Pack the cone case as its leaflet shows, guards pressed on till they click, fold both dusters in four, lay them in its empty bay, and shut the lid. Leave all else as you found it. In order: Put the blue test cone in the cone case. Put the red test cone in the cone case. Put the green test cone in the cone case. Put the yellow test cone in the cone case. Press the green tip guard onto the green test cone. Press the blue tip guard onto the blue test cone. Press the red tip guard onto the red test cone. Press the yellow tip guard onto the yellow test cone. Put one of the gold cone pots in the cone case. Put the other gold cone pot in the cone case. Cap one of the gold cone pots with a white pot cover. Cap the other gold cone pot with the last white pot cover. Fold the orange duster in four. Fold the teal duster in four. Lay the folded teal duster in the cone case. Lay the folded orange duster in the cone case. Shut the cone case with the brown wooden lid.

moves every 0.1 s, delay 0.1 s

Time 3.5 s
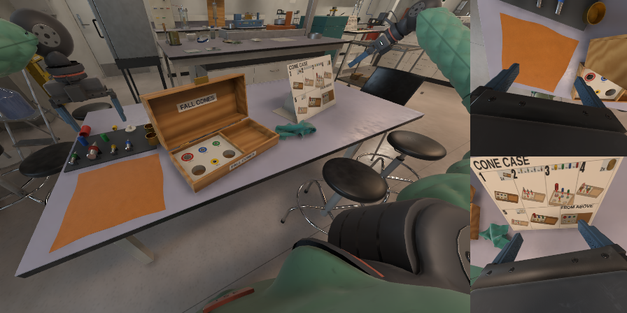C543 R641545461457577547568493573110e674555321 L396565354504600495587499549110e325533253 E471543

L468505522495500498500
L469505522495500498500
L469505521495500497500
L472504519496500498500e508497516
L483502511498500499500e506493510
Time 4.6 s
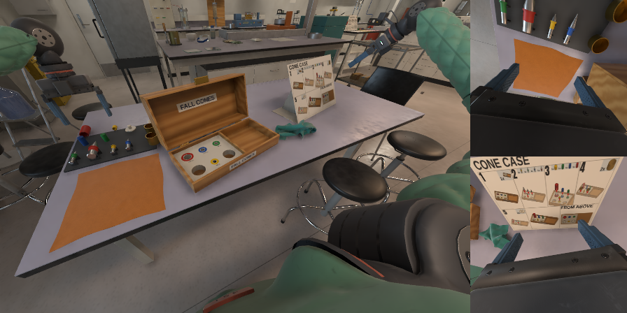C543 R641545461457577547568493573110e675555321 L379568366509599485587500549110e327533258 E471543

hold
hold
hold
L490505513494500497500e511496520
L480511529489500494500e521490536
L476515538487500493500e529484546
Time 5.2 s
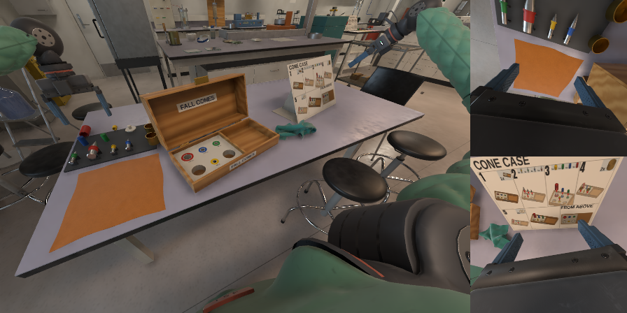C543 R641545461457577547568493573110e674555321 L376569370511597480587500549110e330530264 E471543

L476515537487500493500e533486548
L476514536487500493500e539486552
L476513535487500493500e545493558
L480509529490500495500e542500550
L485508522493500496500e538504544
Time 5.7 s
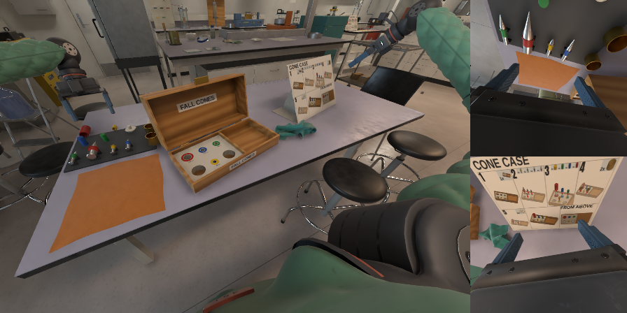C543 R641545461458577547568493573110e675555320 L364577388524587458587500549110e347525286 E471543

L487507518494500497500e537508541
L488505516494500497500e543502542
L492503510e534500532
hold
L499499498
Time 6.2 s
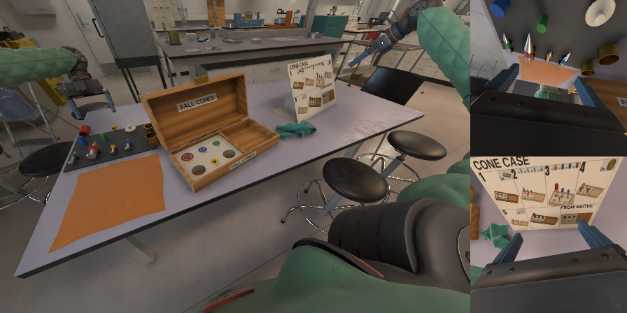C543 R641545461457577547568493573110e674555320 L358580397528582450587500549110e359523298 E471543

hold
L502501498500500500483
L512510494498501499500
L522519489496502498466
L527524487495502498500
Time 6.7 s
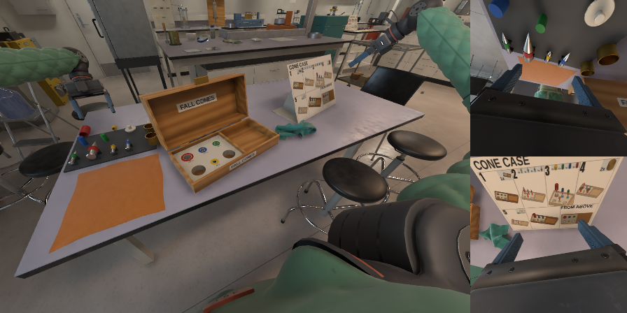C543 R641545461457577547568493573110e675555320 L361583396528581448588500548082e358524297 E471543

L528524487495502497483e504515507
L528524487496501497500e504513507
L527524487496501497483
L527523486495501497500
L526522487495502498500
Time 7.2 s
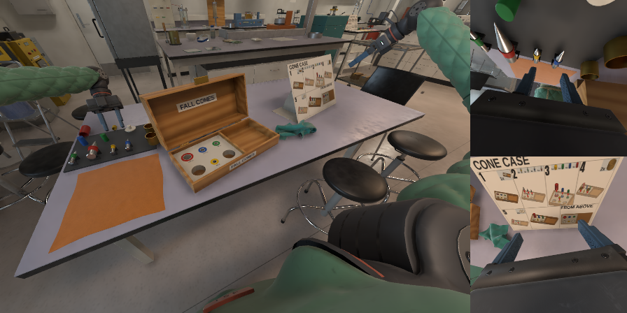C543 R641545461457577547568493573110e674555320 L375596390530575441589500546042e356529297 E471543

L517514492
L506504497499500499500
hold
hold
L502503494501500500497
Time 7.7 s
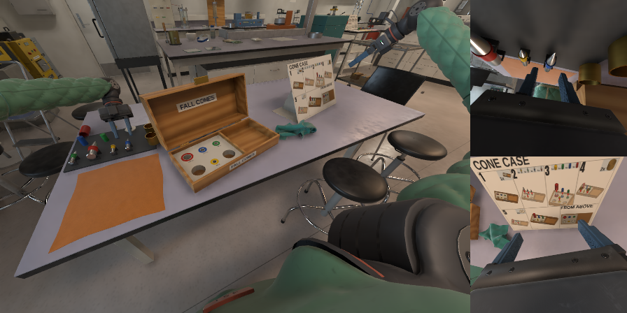C543 R641545461457577547568493573110e674555320 L381601387531572438589500545042e356531297 E471543

L504508490501500500494
L505511488e500505502
L505511488500501500496
L505510488
L504509489
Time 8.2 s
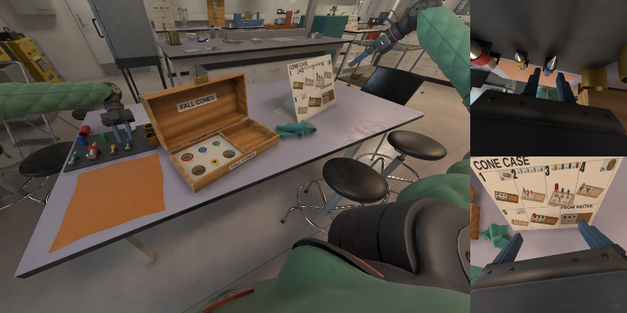C543 R641545461457577547568493573110e674555320 L384606383530572438590500544032e353531294 E471543

L502505493
L501501496
L500499498
hold
L500499499500500499468
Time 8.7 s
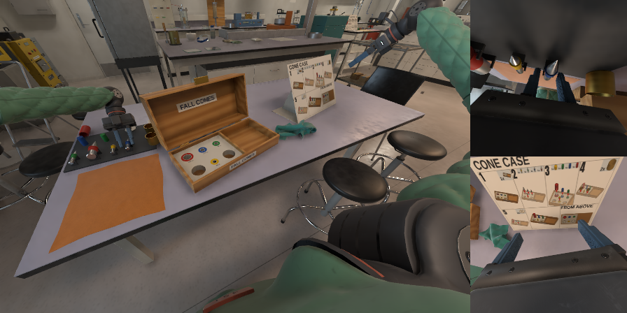C543 R641545461457577547568493573110e674555320 L384608381530572438590500544032e352532293 E471543

hold
L499499499500500500500
L499498499
hold
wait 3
L500495498
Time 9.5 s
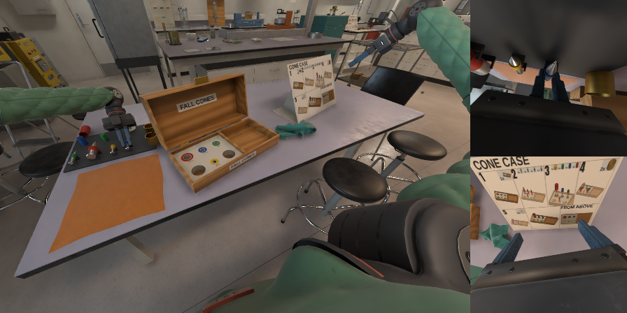C543 R641545461457577547568493573110e674555320 L385609381531572438590500544015e352532293 E471543

L500492498
L499490499
L500489499
L501480497e505495504
L502469495e504487500
